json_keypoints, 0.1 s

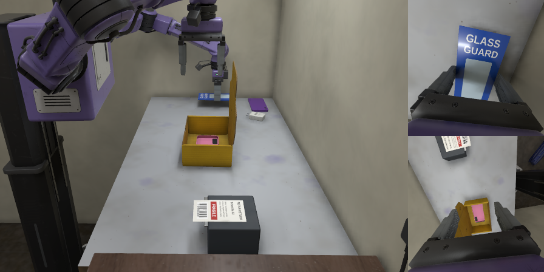R 406 -164 335, 0 0 -100, -100 9 0, 80. L 526 483 52, 0 0 -100, 11 99 0, 87. Base. Camera 347 -992 548, 7 90 -43, 100 -8 1
{"right": {"points": [406.2, -163.8, 455.3, 456.0, -168.4, 335.2, 355.9, -159.4, 335.4]}, "left": {"points": [525.1, 482.8, 172.0, 531.5, 535.5, 51.9, 519.5, 429.6, 52.0]}, "base": [0.0, 0.0, 0.000]}

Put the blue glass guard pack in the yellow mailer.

{"right": {"points": [406.8, -163.4, 455.2, 456.6, -168.0, 335.1, 356.5, -159.0, 335.3]}, "left": {"points": [525.9, 483.1, 172.9, 532.0, 535.0, 52.8, 520.1, 430.7, 53.0]}, "base": [-0.2, 0.0, 0.000]}
